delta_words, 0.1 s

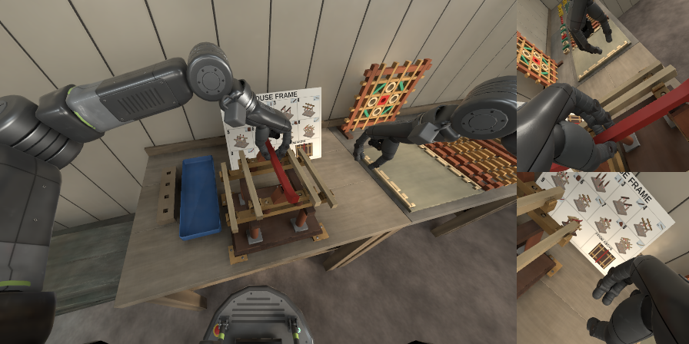R 288 326 327, 0 100 0, -43 0 90, 23, tips 15 28 125, 24 66 126, 6 66 126, -10 40 66, -21 39 59. L 36 293 314, 5 100 -2, -96 4 -27, 9, tips 15 -34 125, 25 -57 126, 7 -58 125, -10 -43 56, -22 -42 51. Base. Head 0 45. Camera 1349, 0 75 66, 100 0 0

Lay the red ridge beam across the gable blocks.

R right 1 open 1t499500500m500500500r500500499l500500500 L right 1 down 9 tipaway 0 close 9t502483494i498509497m499507497r500500500l501501500 E500499
